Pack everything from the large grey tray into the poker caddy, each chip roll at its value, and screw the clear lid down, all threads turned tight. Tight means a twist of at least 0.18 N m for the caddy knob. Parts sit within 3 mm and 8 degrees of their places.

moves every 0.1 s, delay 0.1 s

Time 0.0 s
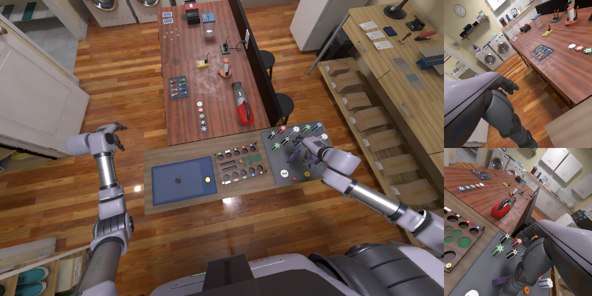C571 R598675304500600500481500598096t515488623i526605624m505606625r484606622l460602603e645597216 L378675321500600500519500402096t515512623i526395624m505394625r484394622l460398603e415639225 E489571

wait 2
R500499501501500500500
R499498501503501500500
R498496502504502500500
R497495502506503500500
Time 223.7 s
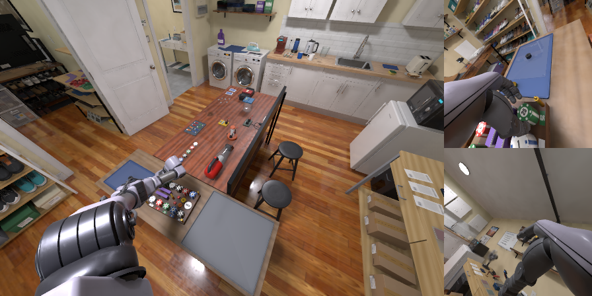C548 R569643194575547546540412524096t515488623i526605624m505606625r484606622l460602603e484624097 L403725373500600500598500520047t515484624i523422625m505422626r489460566l473462559e414636308 E559548

L500482500
L500482500
L500485500
L500491500
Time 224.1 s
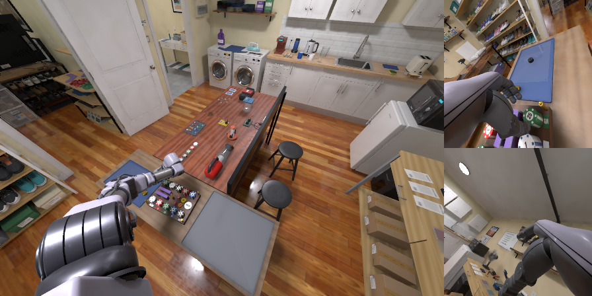C548 R569643194575547546540412524096t515488623i526605624m505606625r484606622l460602603e484624097 L403718373500600500598500520047t515484624i523422625m505422626r489460566l473462559e406630309 E559548

hold
L500500499
hold
hold
B498507504
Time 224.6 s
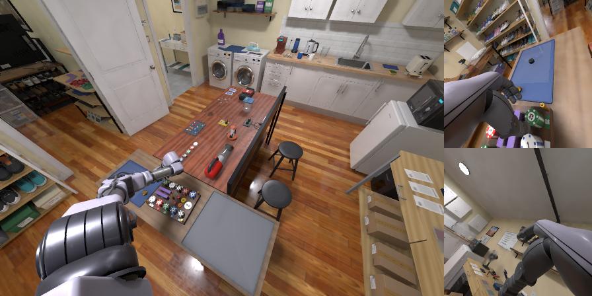C548 R569643194575547546540412524096t515488623i526605624m505606625r484606622l460602603e484624097 L403717373500600500598500520047t515484624i523422625m505422626r489460566l473462559e405629309 E559548

B496519510
B493535517
B490547523
B488556528
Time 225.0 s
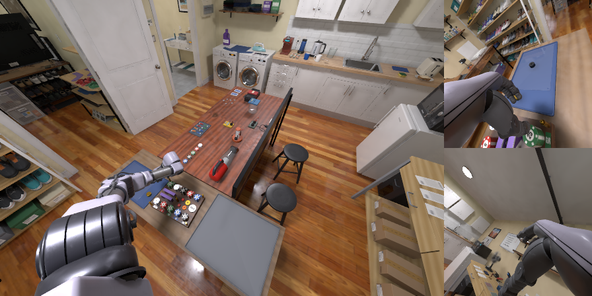C548 R563642201575547547540412525096t515488623i526605624m505606625r484606622l460602603e480623104 L396716378500600500598500521047t515484624i523422625m505422626r489460566l473462559e399628314 E559548

B487562531
B487562531
B487560529
B488554527
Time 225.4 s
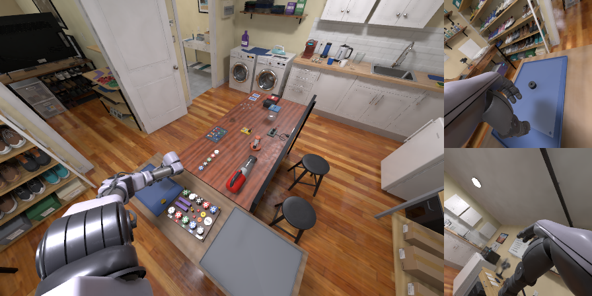C548 R561642205575547547540412525096t515488623i526605624m505606625r484606622l460602603e477624108 L393716382500600500598500521047t515484624i523422625m505422626r489460566l473462559e396628318 E559548

B490544522
B494531515
B497517508
hold
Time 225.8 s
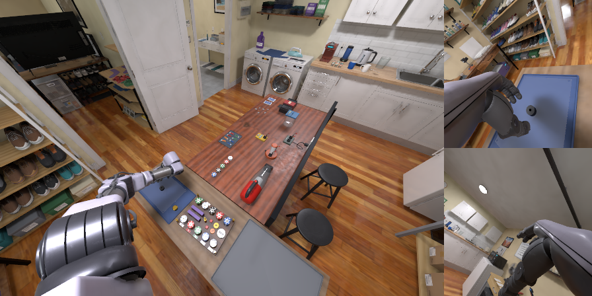C549 R563643201576547545541412524096t515488623i526605624m505606625r484606622l460602603e478624105 L398716381500600500598500519047t515484624i523422625m505422626r489460566l473462559e401628317 E559548

hold
hold
hold
hold
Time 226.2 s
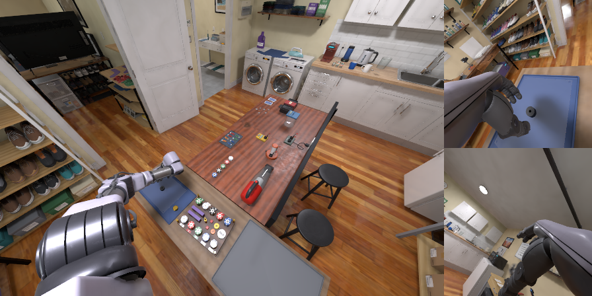C549 R564642199576547545541412524096t515488623i526605624m505606625r484606622l460602603e479624103 L400717380500600500598500519047t515484624i523422625m505422626r489460566l473462559e402629316 E559548

Lm500501499
L499496500500502500500t500498500i500501500m500502499
L498495499500504500500t501492499i500503500m500504499r500500499l500500499
L496501498500510500500t500499500i500501500m500500501r500500501l500501500
L494512496500515500500t500494500i500504500m500503500r500500499l500500499
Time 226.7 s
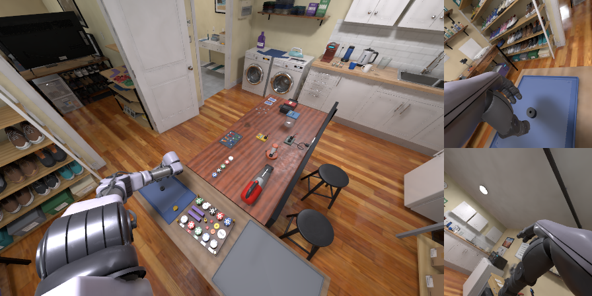C549 R564643199576547545541412524096t515488623i526605624m505606625r484606622l460602603e479624103 L400715380500600500599500515041t515480624i523424625m505425625r489460565l473462559e399627315 E559548

L491523494500522500500t500503500i500500501m500499500r500500501l500500501
L489529493500527500500t500502500i500499500
L488532492500529500500i500499500
L488531493501528500500
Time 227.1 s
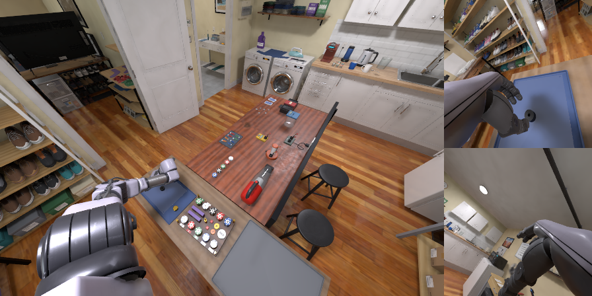C549 R564643199576547545541412524096t515488623i526605624m505606625r484606622l460602603e479624103 L396725377500600499598500482042t515481624i523424626m505424625r489460566l473462560e397632307 E559548

L490525495501523500500
L493520496501517500500
L496517498501511499500
L498514499501506499500
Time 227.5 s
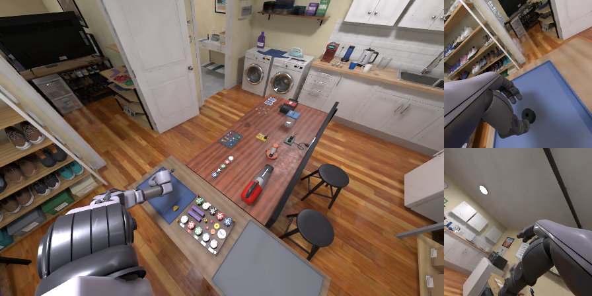C549 R564642199576547545541412524096t515488623i526605624m505606625r484606622l460602603e479624103 L392735375499600500589501454043t515482624i523425626m505424625r489460566l473462560e398636301 E559548

L499508500
L500503500
L500500500500500500500
hold
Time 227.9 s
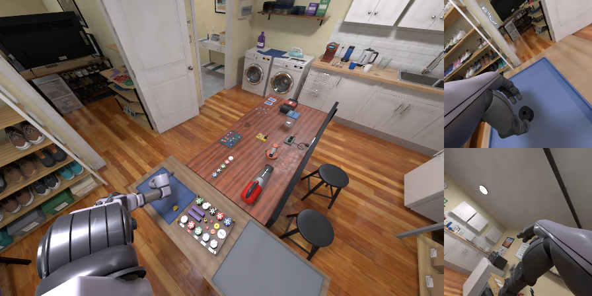C549 R564642199576547545541412524096t515488623i526605624m505606625r484606622l460602603e479624103 L392738375500600500587500451043t515482624i523425626m505424625r489460566l473462560e399637300 E559548

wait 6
L501500500
hold
hold
hold
L500504499
L500507499
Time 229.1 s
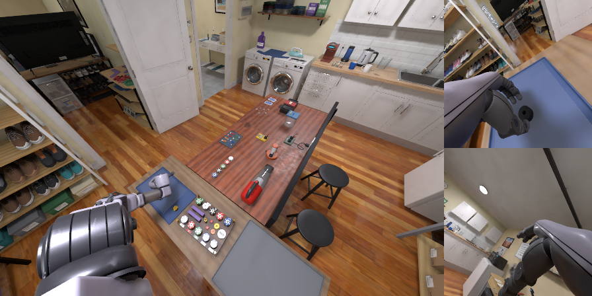C549 R564643199576547545541412524096t515488623i526605624m505606625r484606622l460602603e479624103 L392738375500600500587500451043t515482624i523425626m505424625r489460566l473462560e400638300 E559548

L501510499
L500510500
L500510500
L500508500
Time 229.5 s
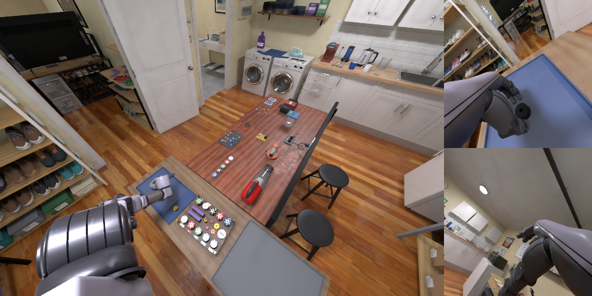C549 R564642199576547545541412524096t515488623i526605624m505606625r484606622l460602603e479624103 L392742375500600500587500451043t515482624i523425626m505424625r489460566l473462560e404641300 E559548

L500505500
hold
hold
hold
Lt500498500i500502500m500501500
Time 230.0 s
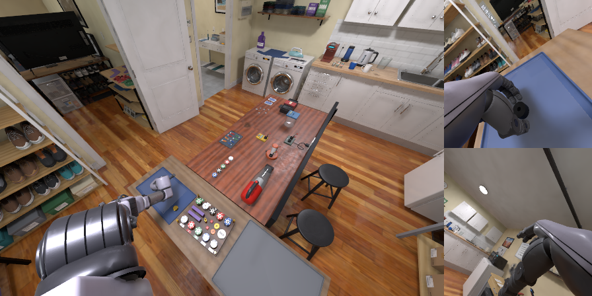C549 R564642199576547545541412524096t515488623i526605624m505606625r484606622l460602603e479624103 L392743375500600500587500451043t515482624i523425626m505424625r489460566l473462560e406642300 E559548

Lt500495500i499506500m500505500
hold
Lt500496500i499506500m500505500
Lt500497500i499506500m500505500
Lt500497500i499506500
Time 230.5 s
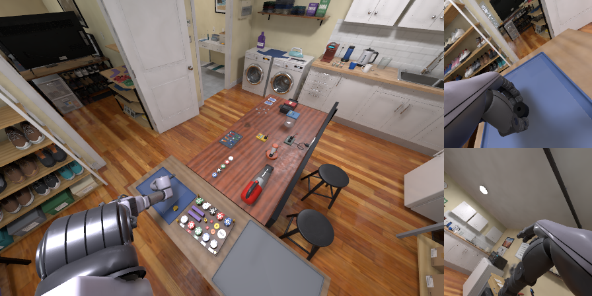C549 R564642199576547545541412524096t515488623i526605624m505606625r484606622l460602603e479624103 L392743375500600500587500451031t515477624i522432626m505430625r489460566l473462560e406642300 E559548

Lt500497500i500502499m500505500
Lt500496500m500505500
Lt500501500m500505500
Lt500495499i500505499m500502499l500500499
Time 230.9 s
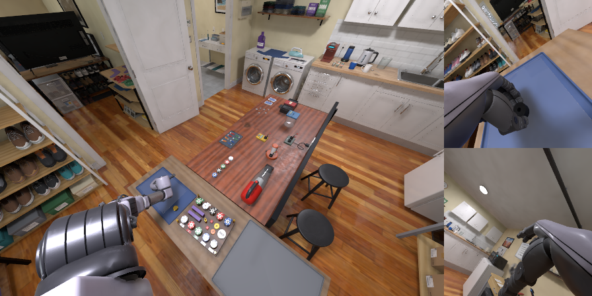C549 R564643199576547545541412524096t515488623i526605624m505606625r484606622l460602603e479624103 L392743375500600500587500451026t515475624i522434625m505434626r489460566l473462560e406642300 E559548

Lt501485496i499509498m500506497r500500497l500500498
Lt502477493i499511497m500508496l500500497
Lm500509496r500500497
L500495500i499511497r500500497l500500498
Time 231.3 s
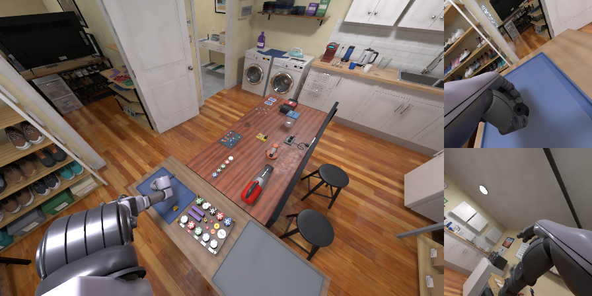C549 R564642199576547545541412524096t515488623i526605624m505606625r484606622l460602603e479624103 L392743375500600500587500451023t515473624i522436625m505435625r489460563l473462557e406642300 E559548

L500490500m500510496r500500497l500500498
L499484501t502478493i499512497r500500497l500500498
L500479500t502476492i499513496m500511495r500500497l500500498
L502468499l500499498
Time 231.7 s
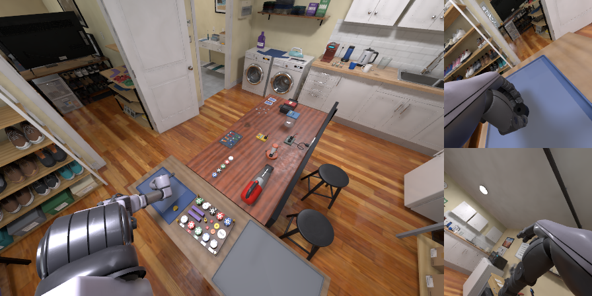C549 R564642199576547545541412524096t515488623i526605624m505606625r484606622l460602603e479624103 L393738375500600500587500451023t515473624i522436625m505435625r489460559l473462555e399638300 E559548

L506459496r500499497l500499498
L516456490500499500500t503476492l500499498
L527462482
L540470473499499500500r500499499l500499498
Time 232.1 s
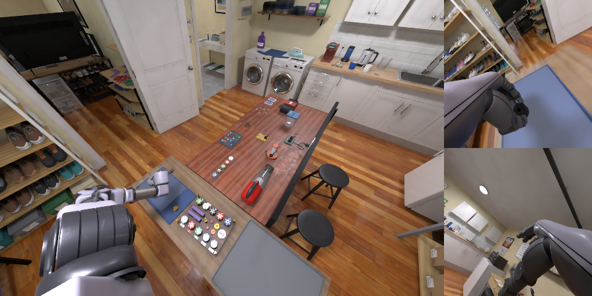C549 R564642199576547545541412524096t515488623i526605624m505606625r484606622l460602603e479624103 L399722371500600501588501452022t515473624i522436625m505435625r488459557l473461552e385623303 E559548

L546480468499499500500
L551487465
L552490464499498499500
L553490465
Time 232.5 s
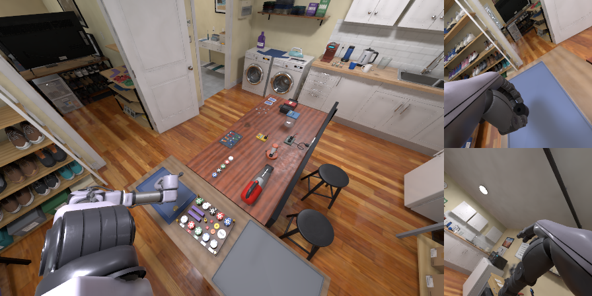C549 R564642199576547545541412524096t515488623i526605624m505606625r484606622l460602603e479624104 L421714355500600500589500454022t515473624i522436625m505435625r488458556l472460551e386628297 E559548

L552491465499498500500
L554491464
L554491464500499500500
L553491464500499500500
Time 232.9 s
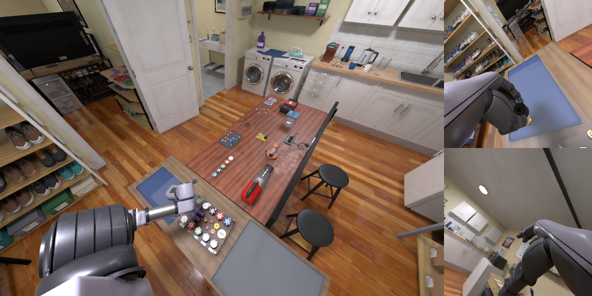C549 R564642199576547545541412524096t515488623i526605624m505606625r484606622l460602603e479624104 L440711342500600500589500455022t515473624i522436625m505435625r488458556l472460551e399644282 E559548

L552491464500498500500
L552491465500498500500
L551491465
L549494466500499500500
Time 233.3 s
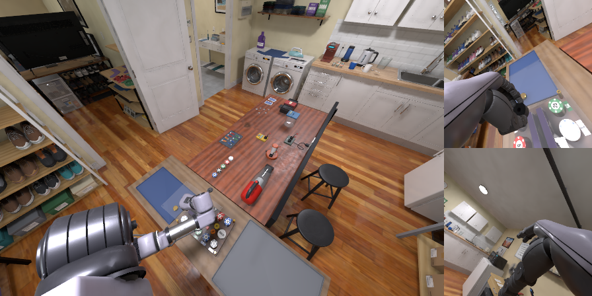C549 R564642199576547545541412524096t515488623i526605624m505606625r484606622l460602603e478624104 L461707328500600500590501457022t515473624i522436625m505435625r488458556l472460551e422656263 E559548

L545499468500498500500
L533510478
L518520488
L505521496
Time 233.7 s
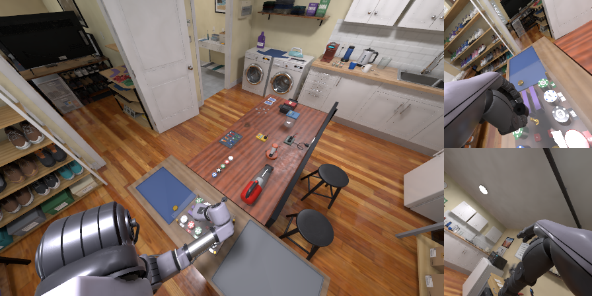C549 R564642199576547545541412524096t515488623i526605624m505606625r484606622l460602603e479624104 L475711318499600500591501459022t515473624i522436625m505435625r488458556l472460551e438658253 E559548

L501513499
L500506501
hold
hold
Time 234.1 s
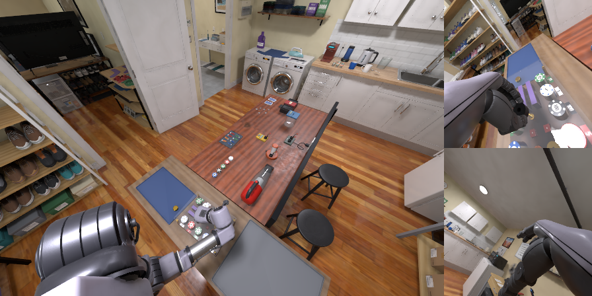C549 R564642199576547545541412524096t515488623i526605624m505606625r484606622l460602603e479624103 L475715318500600500591501459022t515473624i522436625m505435625r488458556l472460551e439658253 E559548

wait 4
L499501500
L499502501
L499503501500499500500t504476492i499513495m500511496r500499500l500499500
L500503501
